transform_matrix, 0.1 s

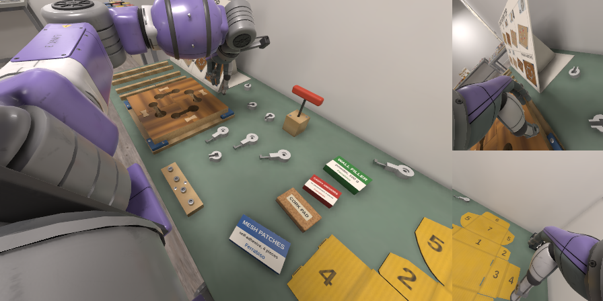R 277 -417 284, 0 0 -100, 99 -17 0, 96, tips 15 -12 123, 21 106 124, 4 106 125, -13 107 122. L 469 518 82, -9 5 -100, -20 -98 -3, 52, tips 15 -13 124, 24 -80 125, 6 -80 125, -10 -40 66. Base. Head 53 49. Camera 154 62 380, 39 52 -76, 80 -60 0
right matrix: 0.171 0.985 0.001 0.277 0.985 -0.171 0.000 -0.417 0.000 0.001 -1.000 0.284; gripper: 0.096; thumb: 0.015 -0.012 0.123; index: 0.021 0.106 0.124; middle: 0.004 0.106 0.125; ring: -0.013 0.107 0.122
left matrix: 0.976 -0.199 -0.086 0.469 -0.196 -0.979 0.047 0.518 -0.094 -0.029 -0.995 0.082; gripper: 0.052; thumb: 0.015 -0.013 0.124; index: 0.024 -0.080 0.125; middle: 0.006 -0.080 0.125; ring: -0.010 -0.040 0.066
base: 0.000 0.000 0.000
head: 0.927 0.856

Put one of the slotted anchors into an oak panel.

right matrix: 0.171 0.985 0.001 0.277 0.985 -0.171 0.000 -0.417 0.000 0.001 -1.000 0.283
left matrix: 0.919 -0.390 -0.049 0.498 -0.389 -0.921 0.040 0.465 -0.061 -0.018 -0.998 0.079
head: 0.925 0.856
